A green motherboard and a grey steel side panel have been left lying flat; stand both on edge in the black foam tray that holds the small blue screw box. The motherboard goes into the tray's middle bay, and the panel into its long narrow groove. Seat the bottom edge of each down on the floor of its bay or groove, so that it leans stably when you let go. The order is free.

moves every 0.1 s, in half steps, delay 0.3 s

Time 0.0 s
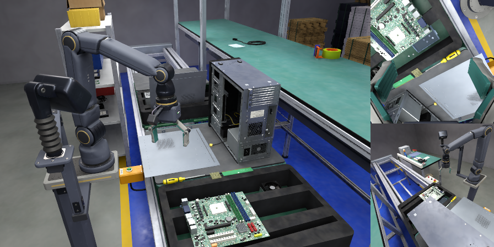C527 R488616444503600494406505534096e419539473

hold
R504506500501500497500
R513514501501500493460
R527526502504502488460
R541542505508504482460
R553556508509506475460
R565564510509512470462
R568568513507518469500
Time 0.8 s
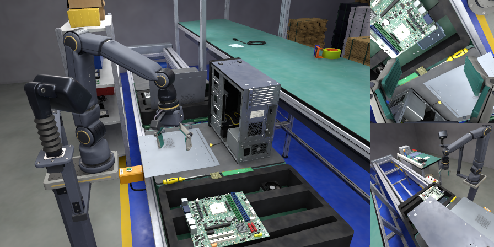C527 R495624445514599498408514537074e422539471

R565568516506522472500
R559566517502524473500
R553562517498528475500
R543558519497530477500
R534556520495530478500
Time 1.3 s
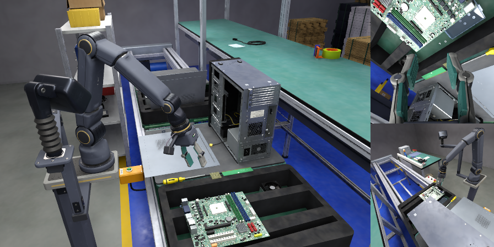C527 R513643449539592496423534554040e435542467

R523554523491528478500
R513552525489528479500
R504546524487528479500
R496544521485528480500
R488542522483526479500e538550601
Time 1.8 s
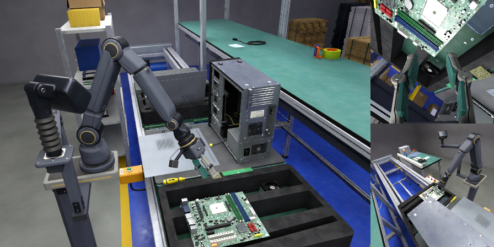C527 R519657454552583480446550568040e450548480

R479540524481524480500
R476536521482522482500
R477530518484518483500
R481524517488514488500
R486516512492510492500
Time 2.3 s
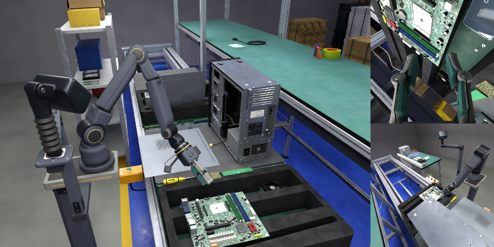C527 R516668460558567454475569568040e460563508

R493510505494504496500
R498504501497502499500
hold
hold
hold
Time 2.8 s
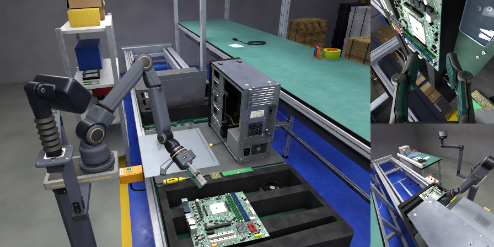C527 R513672463559559444486575564040e460571519

R504506494
R510514487
R519524477
R526532468
R529534464
R527534467
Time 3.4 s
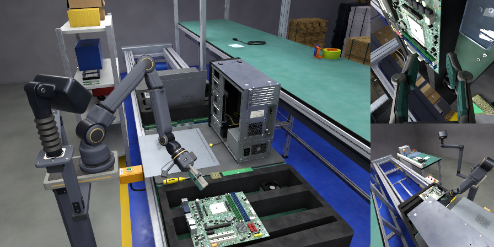C527 R515675460559559444486575564040e464574518

R520526475
R513516484
R507506491
R502498495
R502494495
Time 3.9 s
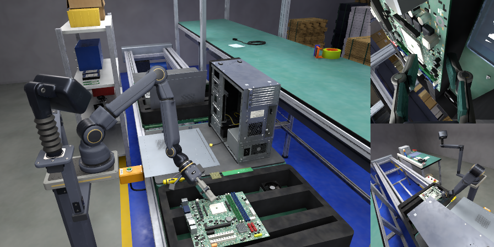C527 R521683451559559444486575564040e474582512

R501492493
R500486496497500499500
R499476498495500498460
R501456497488500496500
R502436495481500495500
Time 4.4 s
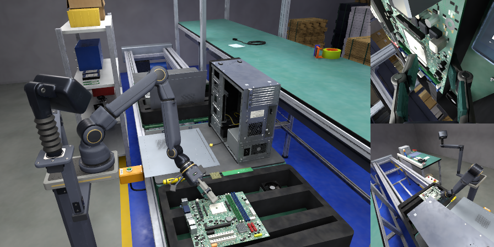C527 R522682450559558444486576564040e474581511

R504426490478500494500
R504428488476500495500
R504444488481500495500
R502464490487500495500
R500482496492502497500
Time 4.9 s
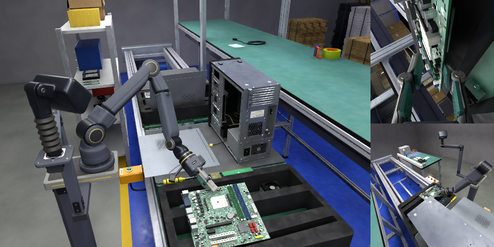C527 R522665448561546435488586550019e465576519

R500494500
hold
hold
R500492496502500499500
R502486490507500501500
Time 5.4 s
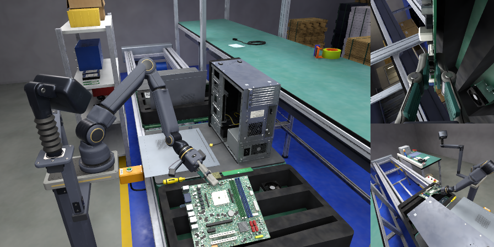C527 R523660447561541433490589545008e463576521

R504476483512500504500
R504468479519500505500
R507460471526500505500
R508452466528500506500
R509448464528500506500
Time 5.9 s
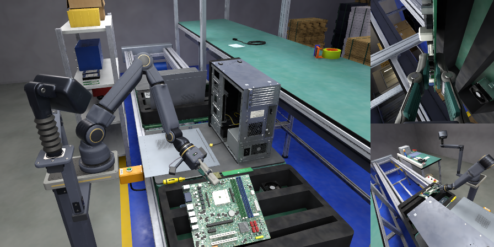C527 R523655444560551438487583555007e461565511

R509448464528500504500
R508444466528500504500
R506442474528500504500
R504446483528500506500
R502450490528500506500
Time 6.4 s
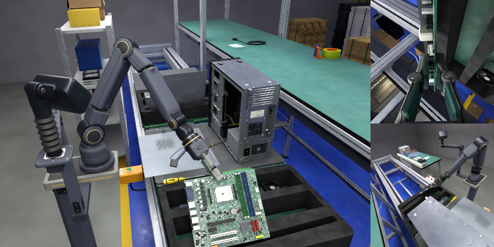C527 R525641434556571457482561577007e449549488

R500458504528500504500
R497470519526500505500
R495478526524500505500
R494486528521500504500
R493492525516500502500
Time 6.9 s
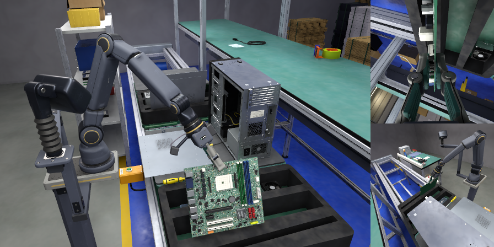C527 R525629434551584480479534592007e441544479

R495496519509500501500
R498500512
R500500504500500500500
hold
hold
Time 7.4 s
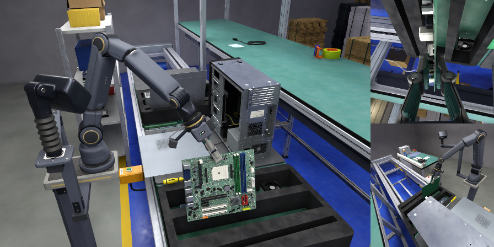C527 R524627440549587492478521595007e439543478

R500508500
R500522504
R498540510
R496556512
R495564515e533514501
R495564515
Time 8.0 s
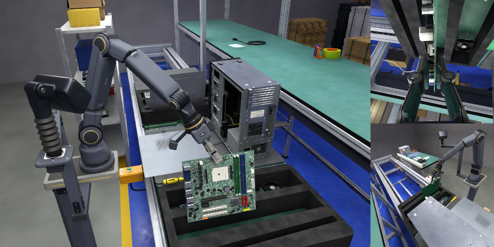C527 R524631441549587492478521595007e441544478

R495560513
R496554510
R497540508
R496528506
R496518506
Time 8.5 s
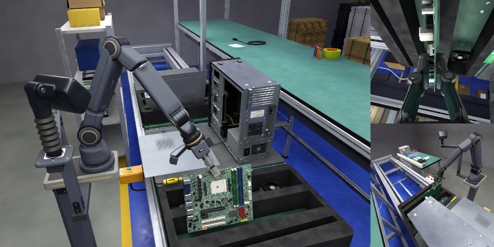C527 R523649444549587492479521595007e450547475

R497510503
R498504501
hold
hold
R500502500503500501524
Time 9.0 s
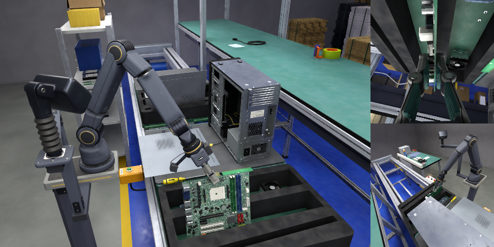C527 R523655446549587491478522595007e452549472

hold
R498502501500500500500
hold
hold
hold
hold
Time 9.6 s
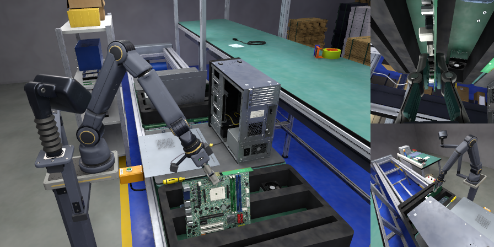C527 R523655446548587492478521595016e452549472

hold
hold
hold
R496488502
R492472506502500499518
R483454511504502498500
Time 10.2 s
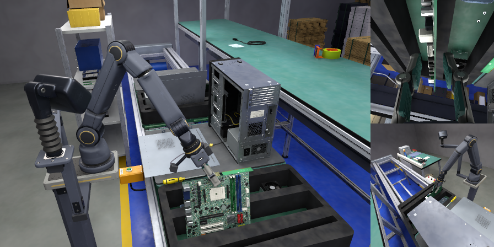C527 R523655446548587492478521595032e452549472

R475438519507506495500
R467426529511508491500
R457418537517512489500
R450420547523516488500
R447426554527518487500
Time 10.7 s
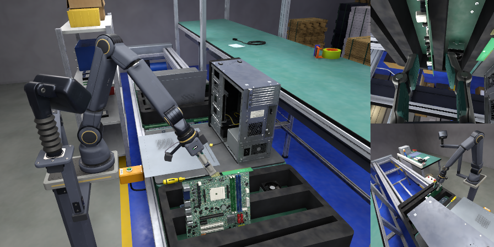C527 R517641450552585495482517597046e437542476

R446430559528522489500
R446434563528524489500
R448442567524526490500
R448450573523526493500
R450462577524528495500
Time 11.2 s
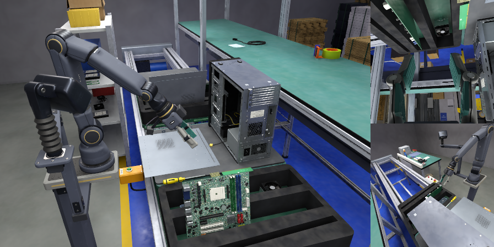C527 R503620466562578504502494600050e402540468

R451474581523530497500
R454486582519532499500
R453500580517532499500e446530568
R452512578517532499500
R452520578517534499500
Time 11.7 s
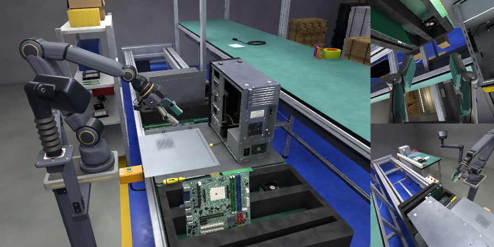C527 R489611487567574500529474592050e380547479

R451532576516534498500
R450544573516532496500
R448554567516532496500
R444562564517532493500
R444570558517530493500
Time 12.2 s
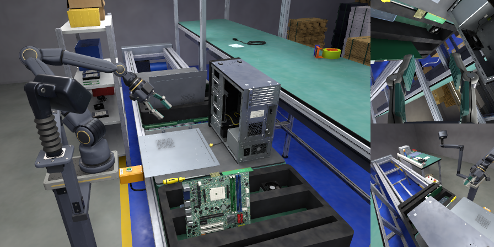C527 R475617508568572489555460573050e365560499

R443578552516528491500
R443582545517526489500
R443584539519524488500e453590506
R443588534519522488500e463568489
R443590530518520486500e472552484
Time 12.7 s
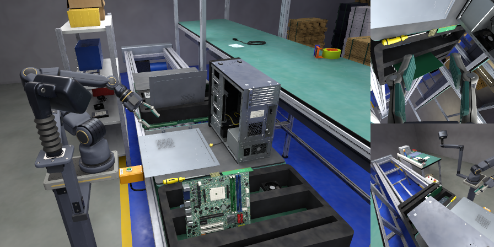C527 R460637523571567479567444548050e350586511

R443590526518518486500e477546481
R444588521518518486500e480544482
R450578516516516487500e486538486
R458566513515512489500e488540488
R470548510510508494500
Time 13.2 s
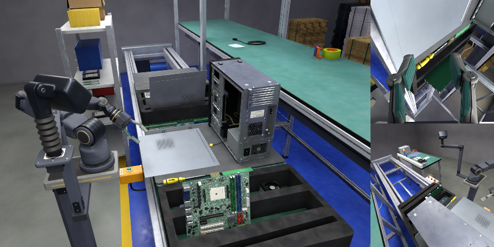C527 R445661531577559474564427525050e341604507

R481530506507506497500
R491514504
R498504501
hold
R500500500500500500500
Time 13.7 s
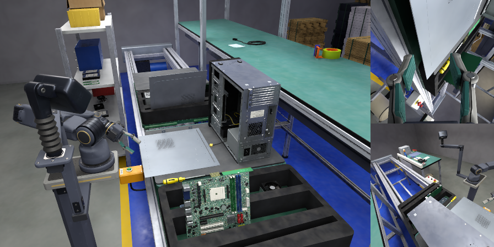C527 R437673533579555474560421514050e339613504

hold
R502500499
R507506501
R516514502
R529522501e515502535
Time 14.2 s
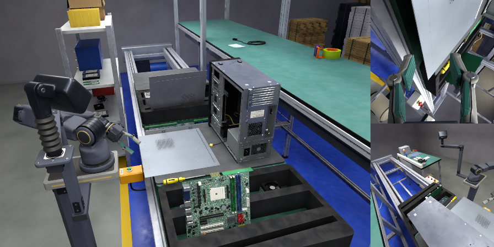C527 R438673533579555474560421514050e339613505

R540530503e525498550
R545534503e529500555
R543532504e530500552
R531524502e525500539
R520516501e517498525
